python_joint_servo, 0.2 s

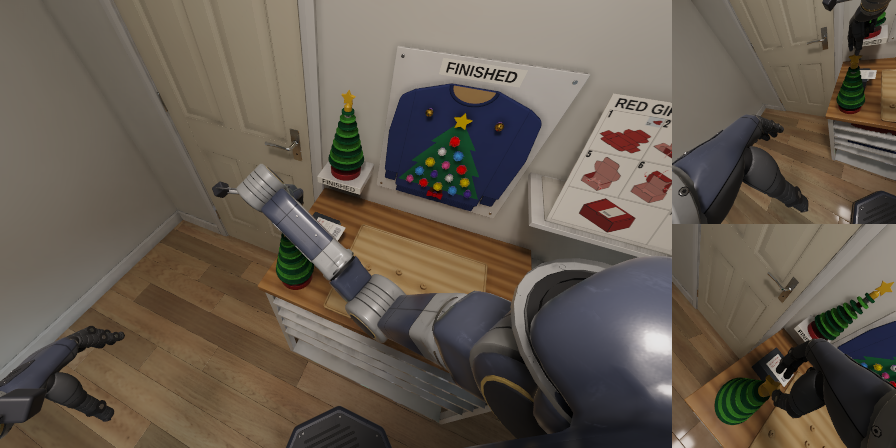R joints -13 41 -15 73 -19 -90 50, 603 -80 308, 0 1 -100, 89 -46 -1, 24, tips 14 27 124, 24 66 126, 6 66 125, -10 41 63, -22 40 57. L joints -63 -44 89 134 61 -81 14, 331 271 366, 0 -26 -97, -100 0 0, 96, tips 15 12 123, 21 -106 124, 4 -106 125, -13 -107 122, -28 -104 102. Torso joints 818. Base. Head -22 50. Camera 104 -28 855, 59 -24 -77, -37 -93 0
right.servo_j([-0.221, 0.722, -0.269, 1.278, -0.327, -1.579, 0.875])
right.gripper.move(0.024)
right.move_thumb(0.014, 0.027, 0.124)
right.move_index(0.024, 0.066, 0.126)
right.move_middle(0.006, 0.066, 0.125)
right.move_ring(-0.010, 0.041, 0.063)
right.move_little(-0.022, 0.040, 0.057)
left.servo_j([-1.091, -0.776, 1.558, 2.347, 1.066, -1.409, 0.238])
left.gripper.move(0.096)
left.move_thumb(0.015, 0.012, 0.123)
left.move_index(0.021, -0.106, 0.124)
left.move_middle(0.004, -0.106, 0.125)
left.move_ring(-0.013, -0.107, 0.122)
left.move_little(-0.028, -0.104, 0.102)
torso.move(0.818)
base.move(0.000, 0.000, 0.000)
head.move(-0.384, 0.872)

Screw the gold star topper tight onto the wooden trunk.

right.servo_j([-0.103, 0.659, -0.277, 1.381, -0.075, -1.426, 0.403])
right.move_thumb(0.015, 0.028, 0.125)
right.move_index(0.024, 0.066, 0.125)
right.move_ring(-0.010, 0.041, 0.065)
right.move_little(-0.022, 0.040, 0.058)
left.servo_j([-1.093, -0.775, 1.558, 2.343, 1.066, -1.408, 0.236])
